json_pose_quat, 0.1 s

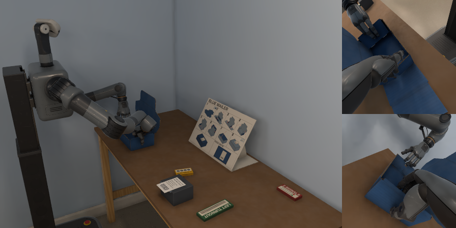R 501 -34 851, 8 23 -97, -2 97 23, 40, tips 16 18 124, 26 75 125, 6 75 124, -13 39 62. L 482 256 877, -4 33 -94, -5 94 34, 0, tips 67 -95 79, 27 -81 104, 6 -85 111, -16 -79 106. Base. Camera -110 -1750 1759, 40 83 -38, 90 -44 -2
{"right": {"position": [0.501, -0.034, 0.851], "rotation": [0.042, -0.007, 0.992, 0.118], "gripper": 0.040, "thumb": [0.016, 0.018, 0.124], "index": [0.026, 0.075, 0.125], "middle": [0.006, 0.075, 0.124], "ring": [-0.013, 0.039, 0.062]}, "left": {"position": [0.482, 0.256, 0.877], "rotation": [0.015, 0.028, -0.985, -0.170], "gripper": 0.000, "thumb": [0.067, -0.095, 0.079], "index": [0.027, -0.081, 0.104], "middle": [0.006, -0.085, 0.111], "ring": [-0.016, -0.079, 0.106]}, "base": [0.000, 0.000, 0.000]}

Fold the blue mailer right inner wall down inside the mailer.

{"right": {"position": [0.498, -0.032, 0.833], "rotation": [0.019, -0.004, 0.993, 0.118], "thumb": [0.017, 0.018, 0.124], "index": [0.026, 0.074, 0.125], "middle": [0.006, 0.076, 0.124], "ring": [-0.013, 0.039, 0.072]}, "left": {"position": [0.484, 0.256, 0.872], "rotation": [0.017, 0.024, -0.984, -0.176], "thumb": [0.066, -0.096, 0.079], "index": [0.027, -0.083, 0.105]}}
